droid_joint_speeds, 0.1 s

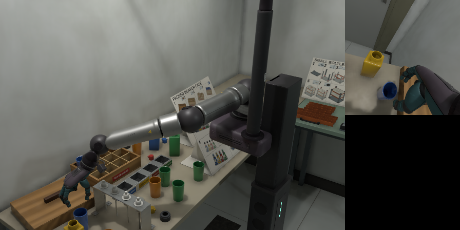R joints -83 92 -69 39 -85 -42 147, 368 703 134, 0 0 -100, 38 92 0, 56, tips 15 11 124, 24 82 126, 6 82 125, -10 40 66, -22 39 59. Torso joints 879. Base. Camera -637 1313 1026, 59 -69 -43, -76 -65 0

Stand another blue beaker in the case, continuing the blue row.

[-0.06, 0.08, 0.02, -0.01, 0.01, 0.09, 0.06, 0.36, 0.001, -0.043, 0.000, 0.001, 0.043, 0.001, 0.010, 0.038, 0.000, 0.000, 0.000, 0.000, 0.000, 0.000, 0.000, -0.001, 0.000, 0.000, 0.00]
